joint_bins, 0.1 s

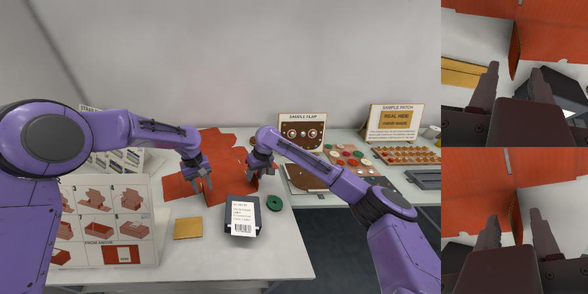R joints 72 35 107 81 -65 -111 63, 571 -160 50, -3 9 -100, 30 -95 -10, 40. L joints 132 -2 23 87 16 -63 52, 500 49 84, -19 -20 -96, 29 -95 14, 40. Torso joints 718. Base. Head -2 42. Camera 134 -3 621, 74 -3 -67, -4 -100 0

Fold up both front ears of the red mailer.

126 128 130 130 125 127 129 108 139 119 126 134 124 133 134 108 128 128 128 128 128 128
